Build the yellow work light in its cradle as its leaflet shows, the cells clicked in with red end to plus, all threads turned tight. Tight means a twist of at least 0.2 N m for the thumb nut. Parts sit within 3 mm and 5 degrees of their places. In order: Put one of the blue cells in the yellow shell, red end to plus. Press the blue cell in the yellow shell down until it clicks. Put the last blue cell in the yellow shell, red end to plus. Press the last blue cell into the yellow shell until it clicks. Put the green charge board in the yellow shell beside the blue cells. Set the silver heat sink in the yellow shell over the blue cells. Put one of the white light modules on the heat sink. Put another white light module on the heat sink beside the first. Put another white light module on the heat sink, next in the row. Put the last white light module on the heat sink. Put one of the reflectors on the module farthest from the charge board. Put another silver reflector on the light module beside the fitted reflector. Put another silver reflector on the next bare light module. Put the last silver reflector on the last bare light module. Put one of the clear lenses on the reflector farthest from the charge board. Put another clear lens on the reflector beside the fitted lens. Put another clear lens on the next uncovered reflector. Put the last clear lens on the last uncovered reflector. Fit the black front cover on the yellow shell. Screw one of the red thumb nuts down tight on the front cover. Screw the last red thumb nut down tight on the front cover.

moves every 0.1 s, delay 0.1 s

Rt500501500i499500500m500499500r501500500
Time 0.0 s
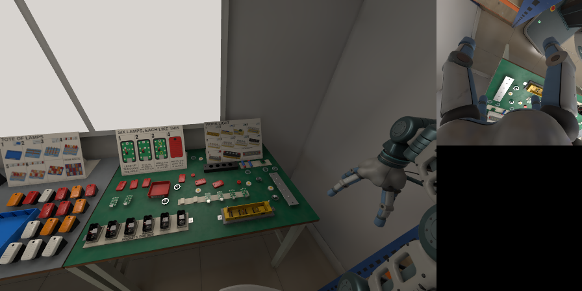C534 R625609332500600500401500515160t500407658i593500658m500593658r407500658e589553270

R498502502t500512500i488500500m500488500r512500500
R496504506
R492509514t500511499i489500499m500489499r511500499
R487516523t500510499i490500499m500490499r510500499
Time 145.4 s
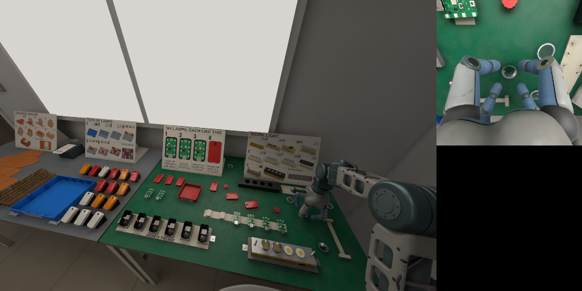C534 R606666352500600500582500557056t500463657i537500658m500538658r463500658e594564291

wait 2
R500503500t500504501i494500500m500494500r505500500
R500506500
R500511500t500505500i494500500m500494500r505500500
R500513500t500506500i494500500m500494500r505500500
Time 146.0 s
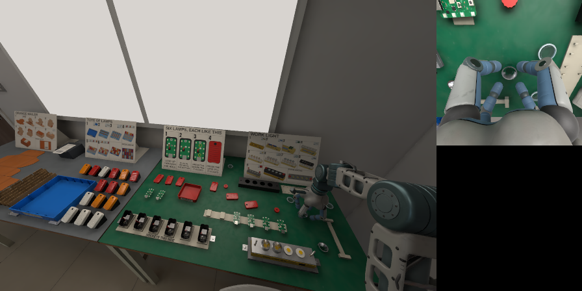C534 R606668352500600500582500557048t500466658i533500658m500533658r467500658e594564292

R500512500t500506500i494500500m500494500r505500500
R500508500t500506500i494500500m500494500r505500500
R500504500t500506500i494500500m500494500r505500500
Rt500506500i494500500m500494500r505500500
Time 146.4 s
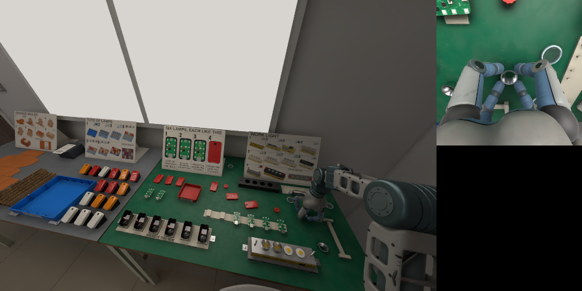C534 R606672352500600500582500557035t500473658i526500658m500527658r472500658e594566294

Rt500501500i498500500m500499500r505500500
Rt500504498i494500497m500494497r505500498
Rt500505497i492500496m500492496r507500497
hold
Rr506500497
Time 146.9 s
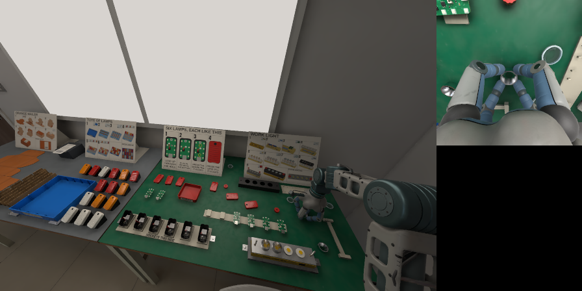C534 R606672352500600500582500557031t500475658i525500658m500525658r474500658e594566294

hold
hold
R500498500
R500495500
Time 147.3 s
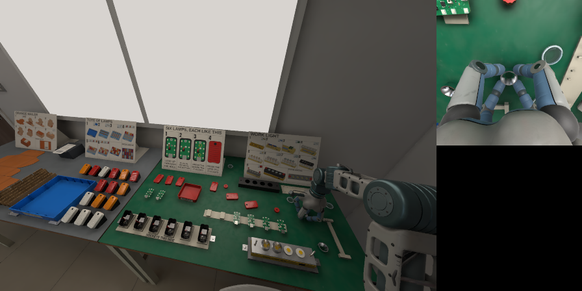C534 R606672352500600500582500557031t500475657i524500658m500525658r474500657e594566294

R500491500
R499486499
R495477495
R489470488
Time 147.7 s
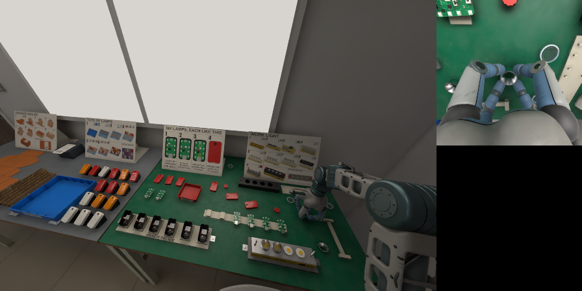C534 R606669352500600500582500557031t500475657i524500658m500525658r474500657e594564292

R479474477
R470483468
R465489462
R465492461
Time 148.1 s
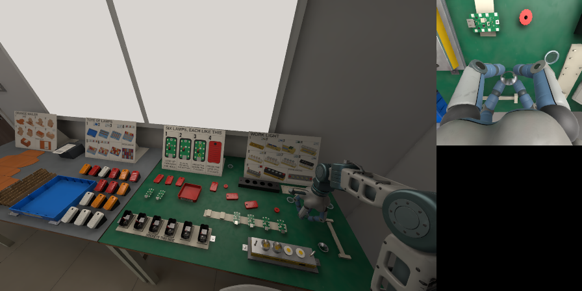C534 R598659343500600500582500557031t500475657i524500658m500525658r474500657e589558280

R464493461
R464493461
R464493460
R465494461
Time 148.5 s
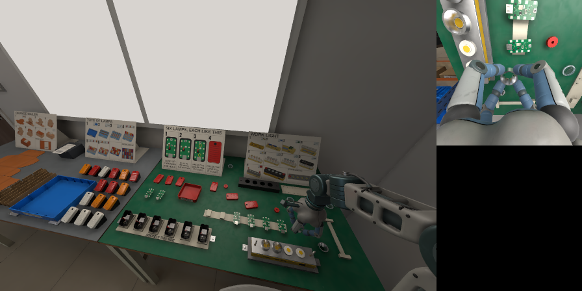C534 R583655326500600501582499557031t500475657i524500658m500525658r474500657e586553263

R468497465
R473501470e501501478
R483506482e498501490
R493510492
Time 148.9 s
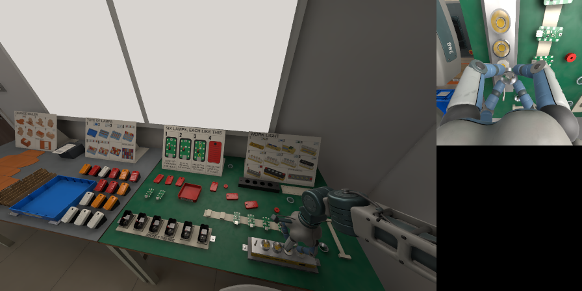C534 R570654311500600501582499557031t500475657i524500658m500525658r474500657e586552250

R498508500
hold
hold
hold
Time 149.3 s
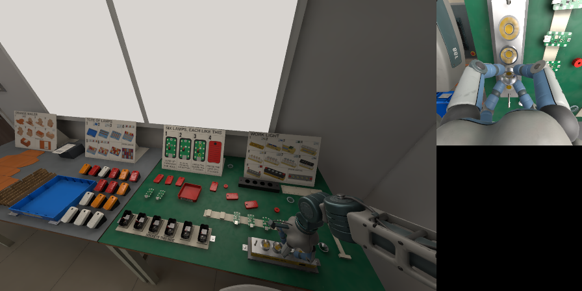C534 R568657309500600500582500557031t500475657i524500658m500525658r474500657e585553251

hold
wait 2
R500503500
R500506500
R500508501
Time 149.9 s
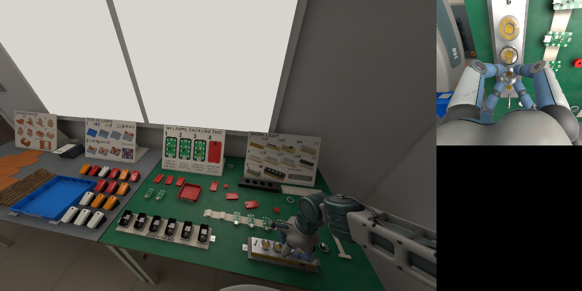C534 R568657309500600500582500557031t500475657i524500658m500525658r474500657e585553251

R500507501
R500504500
hold
hold
Rt500502500i497500499m500496499r503500499
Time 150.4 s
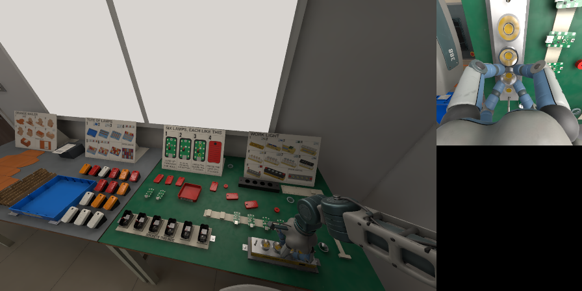C534 R568660309500600500582500557031t500475657i524500658m500525658r474500657e585553253

R500499500t500501500i499500500m500499500r501500500
Rt500498500i502500500m500502500r498500500
R499498500t500496500i504500500m500504500r496500500
R499492500t500489499i512500499m500511499r489500499
R501485500t500489499i512500499m500511499
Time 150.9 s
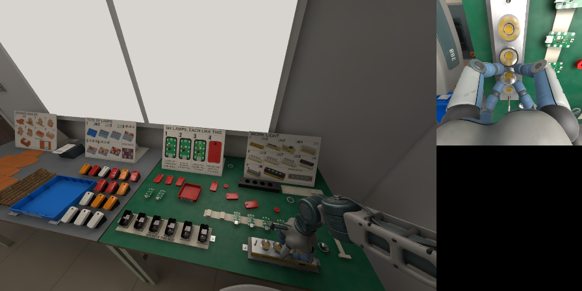C534 R568659309500600500582500557037t500472658i527500658m500528658r471500658e585553253

R509475501t500493500i508500500r493500500
R519468503i503500500m500503500
R535476505m500501500
R549490507
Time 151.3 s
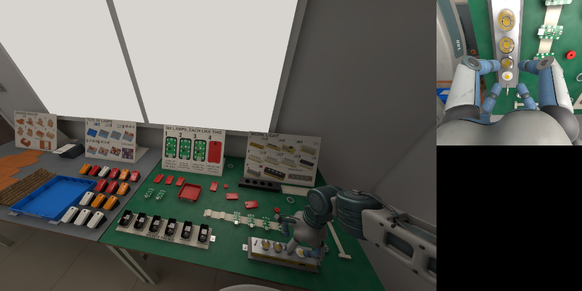C534 R573648310499600501582500557055t500463658i537500658m500537657r463500657e586553247

R556500508
R556504508
R553513508
R548524507
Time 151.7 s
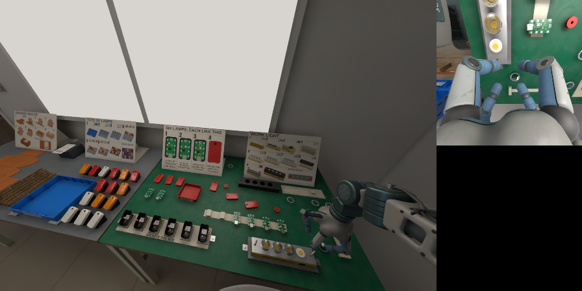C534 R596648314499600500582501557055t500463658i537500658m500537657r463500657e586553248

R535535505
R521540503
R509533502
R503521501
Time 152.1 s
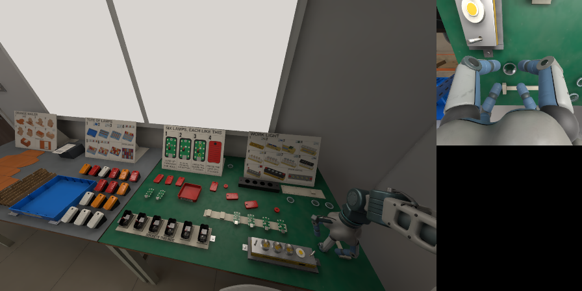C534 R609662316499600499582501557055t500463658i537500658m500537657r463500657e590554259

R500510500
hold
hold
R500500500
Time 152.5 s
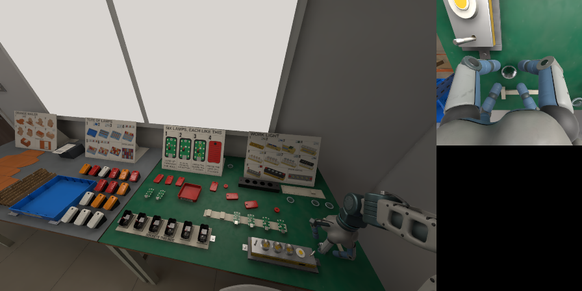C534 R609666316500600500582500557055t500463658i537500658m500537657r463500657e592555263

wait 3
R500503500t500506500i495500500m500495500r505500500
R500506500
R500510500t500506500i495500500r505500500
R500513499t500506500i494500500m500495500r505500500
